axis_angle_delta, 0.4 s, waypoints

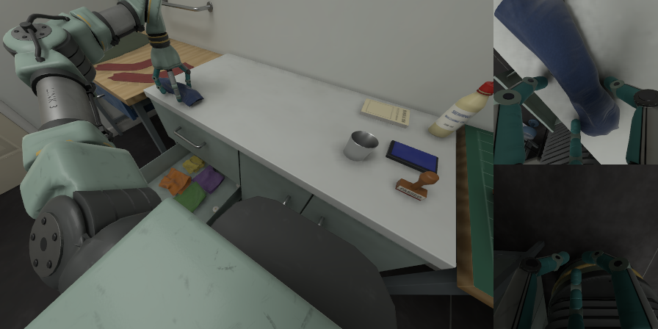R 132 -418 -21, 0 0 -100, -87 50 0, 24, tips 0 -20 147, 18 10 146, -17 10 147. L 440 613 438, 0 -1 -100, 100 -6 0, 96, tips 0 56 146, 48 -28 147, -48 -28 146. Base. Head 34 52. Camera 85 43 762, 51 35 -79, 57 -82 0

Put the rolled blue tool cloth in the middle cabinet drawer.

right position: 0.0 0.0 0.0; gripper: 2.4; thumb: 0.0 0.0 0.0; index: 0.1 0.1 0.0; middle: 0.0 0.0 0.0
left position: 0.0 0.0 -0.4; gripper: 9.2; thumb: 0.0 -0.4 0.0; index: -0.3 0.2 0.0; middle: 0.3 0.2 0.0
base: 0.0 0.0 0.0
